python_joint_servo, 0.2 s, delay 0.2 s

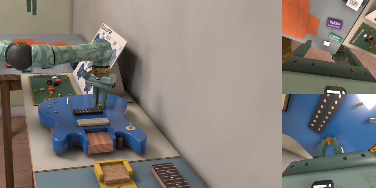R joints 97 65 -83 70 -128 111 110, 547 -516 68, 0 0 -100, -63 78 0, 22. L joints 146 53 -111 94 163 -130 86, 490 320 292, 0 0 -100, 0 -100 0, 110. Torso joints 233. Base. Camera -9 -1820 627, 46 82 -34, 88 -47 7
right.servo_j([1.701, 1.134, -1.456, 1.222, -2.241, 1.931, 1.918])
right.gripper.move(0.022)
left.servo_j([2.556, 0.924, -1.936, 1.635, 2.851, -2.267, 1.502])
left.gripper.move(0.110)
torso.move(0.233)
base.move(0.000, 0.000, 0.000)

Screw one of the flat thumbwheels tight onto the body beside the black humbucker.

right.servo_j([1.670, 1.126, -1.408, 1.217, -2.279, 1.953, 2.708])
right.gripper.move(0.018)
left.servo_j([2.551, 0.925, -1.935, 1.636, 2.847, -2.264, 1.500])
torso.move(0.234)
base.move(0.000, 0.000, -0.001)
